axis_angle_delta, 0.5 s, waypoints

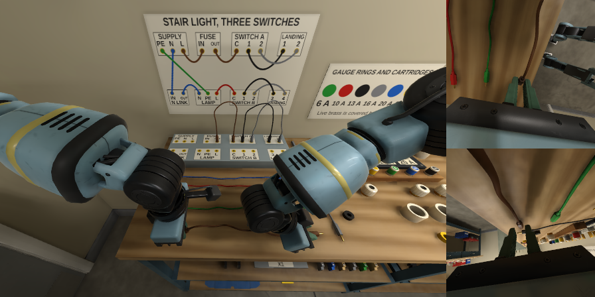R 350 -227 30, 3 -73 -68, 100 5 -1, 19. L 339 102 66, 0 0 -100, -100 -3 0, 12. Base. Head 0 42. Camera 194 0 465, 74 0 -67, 0 -100 0

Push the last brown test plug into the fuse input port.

right position: 0.0 -1.6 -1.6; rotation: 0.15 0.01 -0.99 0.7
left position: 0.0 -0.1 0.0; gripper: 0.0
base: 0.0 0.0 0.0
head: -0.1 0.0
